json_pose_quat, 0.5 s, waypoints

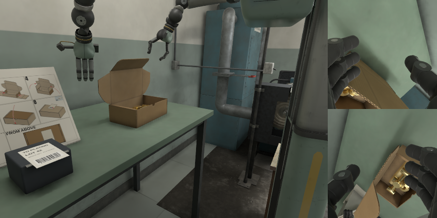R 597 -386 310, 43 16 -89, -82 -34 -46, 59, tips 0 -39 145, 23 38 147, 0 38 147, -23 38 147. L 731 38 237, 35 -31 -88, 60 -65 47, 59, tips 0 39 145, 23 -38 147, 0 -37 147, -23 -38 147. Base. Camera 75 722 336, 37 -89 -28, -92 -39 2
{"right": {"position": [0.597, -0.386, 0.310], "rotation": [0.192, -0.808, 0.540, -0.137], "gripper": 0.059, "thumb": [0.000, -0.039, 0.145], "index": [0.023, 0.038, 0.147], "middle": [0.000, 0.038, 0.147], "ring": [-0.023, 0.038, 0.147]}, "left": {"position": [0.731, 0.038, 0.237], "rotation": [0.218, 0.902, 0.357, 0.110], "gripper": 0.059, "thumb": [0.000, 0.039, 0.145], "index": [0.023, -0.038, 0.147], "middle": [0.000, -0.037, 0.147], "ring": [-0.023, -0.038, 0.147]}, "base": [0.000, 0.000, 0.000]}

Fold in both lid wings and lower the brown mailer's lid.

{"right": {"position": [0.668, -0.391, 0.243], "rotation": [0.202, -0.840, 0.482, -0.146], "gripper": 0.060, "thumb": [0.000, -0.041, 0.145]}, "left": {"position": [0.730, 0.038, 0.238], "rotation": [0.219, 0.902, 0.357, 0.110], "gripper": 0.060, "thumb": [0.000, 0.040, 0.145], "middle": [0.000, -0.038, 0.147]}}
